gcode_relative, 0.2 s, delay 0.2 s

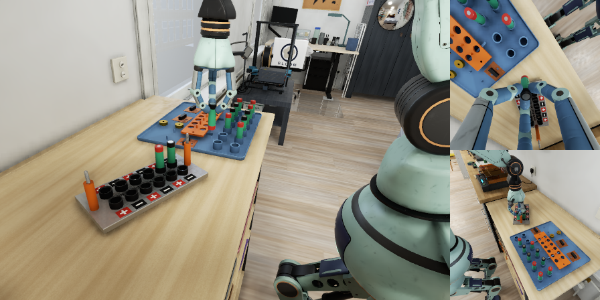R 383 -17 150, -1 -1 -100, -43 90 0, 12, tips 0 -13 146, 13 7 146, -13 7 147. Base. Camera 168 508 353, 28 -83 -49, -93 -35 6

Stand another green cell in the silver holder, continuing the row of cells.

G91 G1 X23.1 Y37.2 Z5.4 A-0.4 B0.1 C0.5 S0.2
